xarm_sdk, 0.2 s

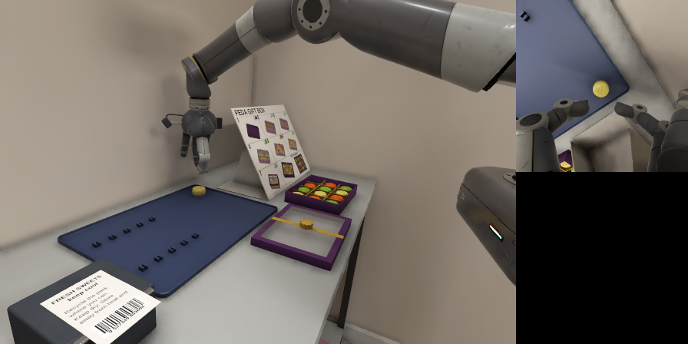R 766 -255 907, 1 -3 -100, 66 -75 3, 39, tips 0 -32 158, 30 125 157, 0 30 160, -30 124 157. Base. Camera 328 464 1156, 32 -90 -29, -94 -35 6
arm.set_servo_cartesian([765.7, -254.9, 907.3, 178.4, 0.4, 41.4])
arm.set_gripper_position(220)
arm.move_thumb(0.0, -32.4, 157.6)
arm.move_index(30.3, 124.5, 157.1)
arm.move_middle(0.0, 30.3, 160.2)
arm.move_ring(-30.3, 124.4, 157.2)
base.move(0.0, 0.0, 0.0)

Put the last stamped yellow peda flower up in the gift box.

arm.set_servo_cartesian([765.9, -254.9, 876.2, 178.1, 0.1, 41.5])
arm.set_gripper_position(224)
arm.move_thumb(0.0, -33.2, 157.7)
arm.move_index(30.3, 123.9, 157.5)
arm.move_middle(0.0, 30.4, 160.1)
arm.move_ring(-30.3, 124.7, 157.5)
